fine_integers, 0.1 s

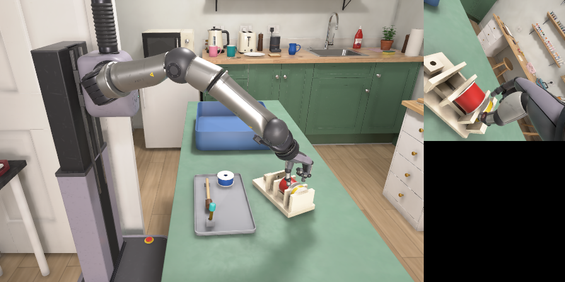R 643 -308 101, 2 -3 -100, 93 37 1, 25, tips 13 13 106, 14 65 106, 5 37 58, -8 34 52. Base. Camera 385 -1049 583, 1 90 -43, 100 -2 -1
64330,-30818,10139,17409,25750,-179,2538,1295,1302,10559,1356,6523,10645,533,3677,5847,-814,3406,5229,0,0,0

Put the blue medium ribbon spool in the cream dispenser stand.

61214,-29245,12269,18703,26107,2000,4586,1227,-69,10440,1226,7891,10554,533,3690,6235,-813,3405,5583,-11,-4,1
